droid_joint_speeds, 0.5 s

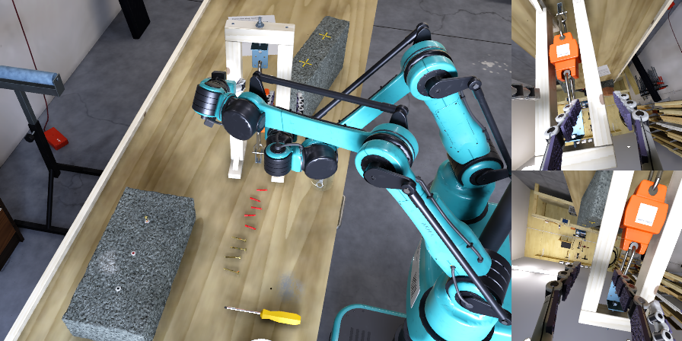R joints -19 33 140 -85 101 90, 547 -269 363, 13 -99 -9, 99 13 -2, 63. L joints -17 46 99 58 69 -77, 707 -245 407, 10 -86 -50, 99 12 -1, 65. Torso joints 246. Camera 358 833 1328, 16 -64 -75, -97 -24 0

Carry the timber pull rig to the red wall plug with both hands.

[0.04, 0.01, -0.01, 0.00, -0.04, 0.00, 0.46, -0.03, 0.01, 0.02, -0.01, -0.02, 0.01, 0.44, 0.000]
